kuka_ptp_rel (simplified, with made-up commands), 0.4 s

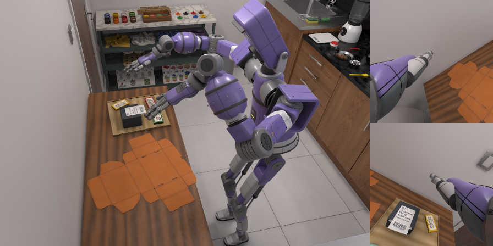R joints 51 75 -33 92 78 -49 12, 524 -430 1120, 21 15 -97, 98 -1 21, 28, tips 56 104 74, 26 141 101, 4 153 102, -18 145 98. L joints 110 44 -52 101 73 -111 47, 463 200 1362, 0 0 -100, -100 0 0, 28, tips 56 -104 74, 26 -141 100, 5 -153 102, -17 -145 97. Torso joints 527. Base. Camera 619 964 2030, -18 -72 -67, -98 22 2

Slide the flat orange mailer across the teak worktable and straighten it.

R: PTP_REL {A1 13.93, A2 -19.29, A3 -19.45, A4 -18.85, A5 5.96, A6 -6.87, A7 -22.01}
R: GRIP(28.1)
L: PTP_REL {A1 -0.46, A2 0.02, A3 -0.18, A4 -0.07, A5 -0.13, A6 0.27, A7 -0.07}
SET_torso({t1 1.4})
